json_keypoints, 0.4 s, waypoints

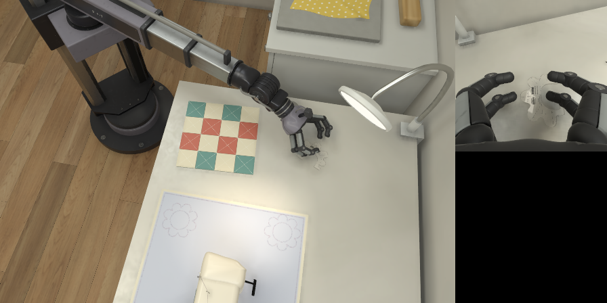R 937 356 37, 81 30 -49, 35 -94 0, 48, tips 18 -32 131, 18 32 132, -18 32 132, -18 -32 132. Camera 1199 -146 1060, -36 23 -91, 56 83 -1
{"arm": {"points": [839.5, 319.8, 95.9, 925.3, 388.1, 36.4, 949.2, 324.1, 36.6], "thumb": [18.4, -32.3, 131.5], "index": [18.4, 32.0, 131.5], "middle": [-18.4, 32.0, 131.5], "ring": [-18.4, -32.0, 131.5]}}

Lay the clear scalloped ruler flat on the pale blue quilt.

{"arm": {"points": [846.9, 324.6, 89.3, 929.7, 391.2, 24.0, 953.1, 326.9, 23.9], "thumb": [18.4, -32.6, 131.7], "index": [18.4, 32.7, 131.4], "middle": [-18.4, 32.7, 131.4], "ring": [-18.4, -32.7, 131.4]}}
